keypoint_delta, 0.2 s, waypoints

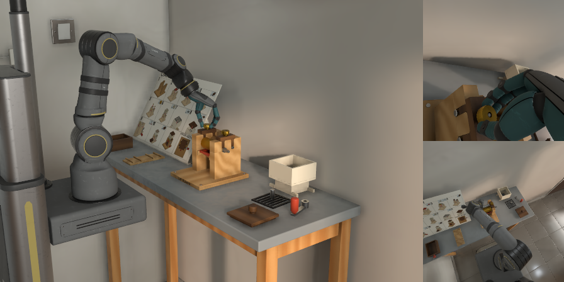R -19 448 1733, -1 100 0, 98 1 -22, 16, tips 11 25 104, 21 53 105, 6 55 105. Base. Camera 610, 0 28 96, 100 1 0

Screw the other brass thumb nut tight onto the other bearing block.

R500499500520501504486500498t509530486i497485494m499486494 B500500500
